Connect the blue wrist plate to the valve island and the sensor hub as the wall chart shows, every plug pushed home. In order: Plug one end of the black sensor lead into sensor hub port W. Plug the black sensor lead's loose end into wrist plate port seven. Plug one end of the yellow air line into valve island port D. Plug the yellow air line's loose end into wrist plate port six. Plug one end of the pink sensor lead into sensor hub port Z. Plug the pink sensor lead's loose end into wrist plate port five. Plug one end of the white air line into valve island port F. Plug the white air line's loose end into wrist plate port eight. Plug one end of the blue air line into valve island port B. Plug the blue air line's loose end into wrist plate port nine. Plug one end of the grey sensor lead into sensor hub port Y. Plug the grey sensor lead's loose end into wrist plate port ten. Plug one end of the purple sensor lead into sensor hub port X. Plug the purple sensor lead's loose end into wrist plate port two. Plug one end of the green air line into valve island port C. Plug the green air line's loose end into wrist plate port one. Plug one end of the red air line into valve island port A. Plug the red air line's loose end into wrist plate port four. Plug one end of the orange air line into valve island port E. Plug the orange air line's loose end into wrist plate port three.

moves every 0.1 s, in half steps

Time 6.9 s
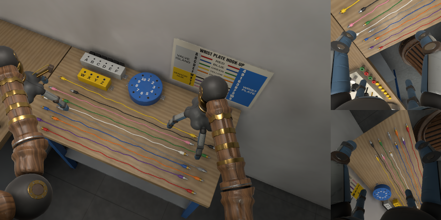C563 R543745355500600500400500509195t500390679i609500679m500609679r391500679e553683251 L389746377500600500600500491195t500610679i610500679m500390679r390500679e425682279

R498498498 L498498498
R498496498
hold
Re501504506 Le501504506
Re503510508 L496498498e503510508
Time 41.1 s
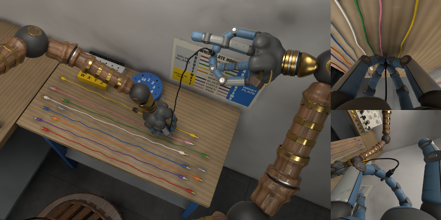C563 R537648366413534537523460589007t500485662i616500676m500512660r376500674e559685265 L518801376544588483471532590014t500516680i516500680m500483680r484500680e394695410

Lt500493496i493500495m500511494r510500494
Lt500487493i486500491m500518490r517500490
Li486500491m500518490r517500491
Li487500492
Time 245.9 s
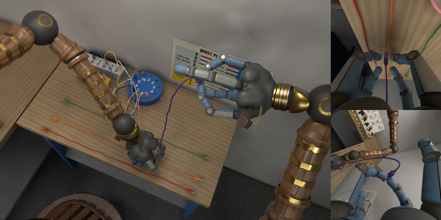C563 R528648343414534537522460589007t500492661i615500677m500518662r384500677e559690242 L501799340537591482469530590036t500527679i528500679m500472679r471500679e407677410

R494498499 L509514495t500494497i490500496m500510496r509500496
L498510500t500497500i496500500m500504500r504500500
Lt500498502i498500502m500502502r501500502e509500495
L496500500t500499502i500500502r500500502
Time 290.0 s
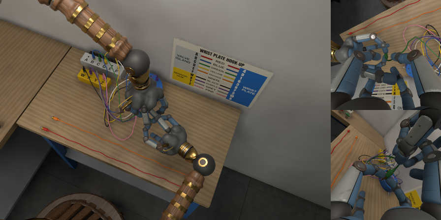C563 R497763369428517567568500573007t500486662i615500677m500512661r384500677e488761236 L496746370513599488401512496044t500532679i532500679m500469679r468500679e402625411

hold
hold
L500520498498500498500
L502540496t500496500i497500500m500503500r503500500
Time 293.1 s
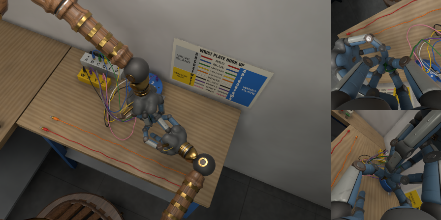C563 R497763369428517567568500573012t500484663i615500677m499515662r384500677e488760237 L497757370515598486401514496007t500513679i514499680m499486679r487500679e403633412

Rt500493500i513500494m501507500r488500494
Rt500495500i520500489m502508501r483500491
Ri519500489m502508501r483500490
Ri513500491m501504501r484500489
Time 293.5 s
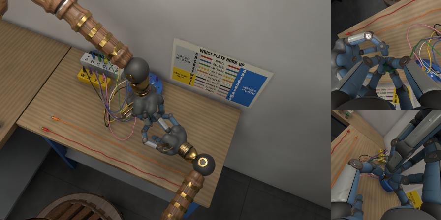C563 R497764369428518567568500573026t500478662i627500672m500523662r369500669e488760236 L497757370515598486401514496008t500513679i514499680m500485679r487500679e403633412

Ri515500489m500500501r487500490 Lt500486492i479501487m500519488r518500489
Ri517500487r491500492 Lt500485491i477501486m500521487r520500487
Ri522500482m500498500r495500496 Lt500483490i475501484m501523485r522500486
Ri522500481r497500498
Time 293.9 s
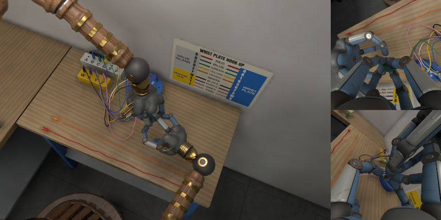C563 R497764369428518567568500573026t500478662i629500671m500523663r355500658e488760236 L497756370515598486401514496007t500513679i514499680m499486679r487500679e404633412

R503494494i522500481 L494506501
R512490485i523500480 L487510507
R525486473i524501478 L480516516
R537484462i525501477 L473520525
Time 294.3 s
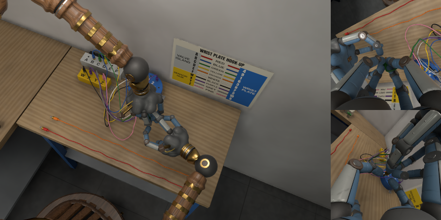C563 R499763367428520567568500573025t500478662i631500670m500522663r354500658e489760235 L496757371514598487401514496007t500513679i514499680m500486679r487500679e403633413

R546484449500500498500i519500484m500498499e529490477 L467522538500498498500e468514516
R558486436497498492500t500503498i514499489m500494496r502500501e544482465 L465526554502496496500e466512516
R554496434492494485500t500501500i509497492m500498499r500500499 L474522563502494496500e468516516
R541508446484494478500t500504498i500499500m500494497r501500501 L484512567504490498500t500488493i481501489m500517490r515500491e477508511
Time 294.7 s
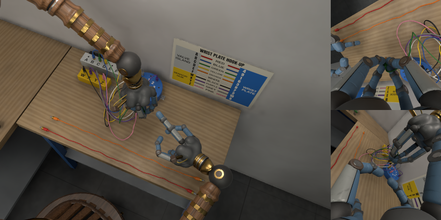C563 R511762354430528565567498574020t500479661i644500660m500519660r359500662e496757228 L490761382516598489401515494007t500513679i514499680m500486679r487500679e396634416

R529512455481494474500t500500501i502500498m500502502r495500496 L490508567508490499500e485504506
R527512457479492471500t500501500i502500498m500499500r496500496 L496504568510490497500e492502503
R527512457479492471500t500499502i504500496m500504503r496500496 L502502569510488497500e496500502
R525512457479494471500r496500496 L502502567510488499500e502502500
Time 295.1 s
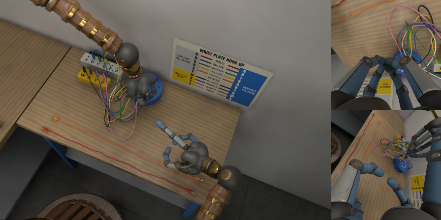C563 R519766344435552556563496577019t500480662i643500661m500518661r358500661e506751221 L490763398517598497402517486008t500513679i514499680m499485679r486500679e393634417

R525512459479494471500t500499501r495500496 L502504567510490499500t500487493i480501488m501518489r517500490e506504499
R525512459481494472500i505500496 L504502567510490497500
R523514458479494471500r497500497 L504502567510488497500t500488493i481501489m501517490r516500490e500520504
R525512461479494471500i503500498 L502502567510488499500t500486492i479501488m501519489r518500489e491534509
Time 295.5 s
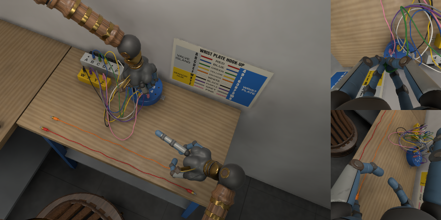C563 R525770335447573544559495581022t500479663i646500658m500521663r354500658e513745215 L491764414518598505404519479008t500513679i514499680m499485679r487500679e393635417

R525512461479492471500 L502504569512488499500t500487493i480501489m501518490r517500490e493532507
R523514460479494471500 L502504569512488497500i480501488e502520502
R523514458479494471500 L502504565510490497500t500486492i478501487m500520488r519500489e510516499
R523514458479494471500 L504508565510490497500t500484491i476501485m501523486r521500487e514518498
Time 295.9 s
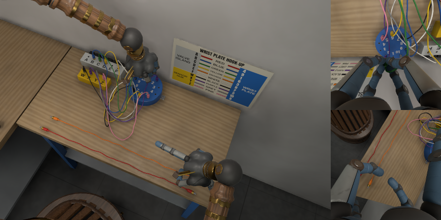C563 R532774325463588529554495584022t500479663i645500658m500521663r354500657e520738211 L492766429518597514406521473008t500513679i514499680m499485679r487500679e392639418

R525514459479494471500 L505516563510490499500t500484490i475501484m501524485r522500486e512532499
R523514460479494471500e538462488 L503530557510490499500t500485491i477501486m501521487r520500488e505558505
R523516460479494471500e550446484 L502544549508492499500t500484490i475501484m501524485r522500486
R523520460479494471500e548446486 L502554538506494499500
